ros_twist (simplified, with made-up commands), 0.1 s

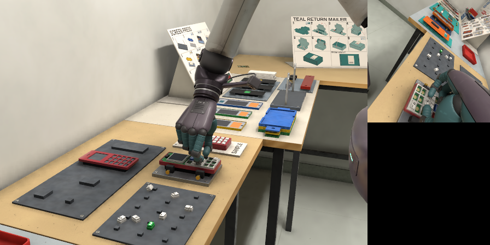R 450 -69 30, 0 0 -100, 4 100 0, 8, tips 18 31 106, 19 62 108, 6 45 63, -10 42 56, -22 42 51. Base. Camera 195 695 385, 35 -88 -31, -93 -37 1

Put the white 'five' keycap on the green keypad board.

twist: {linear: {x: -0.005, y: 0.018, z: 0.041}, angular: {x: 0.00, y: 0.01, z: -0.22}}
gripper: {position: 0.008}
thumb: {thumb_x: 0.000, thumb_y: 0.000, thumb_z: 0.000}
index: {index_x: 0.000, index_y: 0.017, index_z: -0.001}
middle: {middle_x: 0.000, middle_y: -0.005, middle_z: 0.031}
ring: {ring_x: 0.009, ring_y: 0.002, ring_z: 0.023}
little: {little_x: -0.004, little_y: -0.010, little_z: 0.026}
cmd_vel: {linear: {x: 0.000, y: 0.000}, angular: {z: 0.00}}
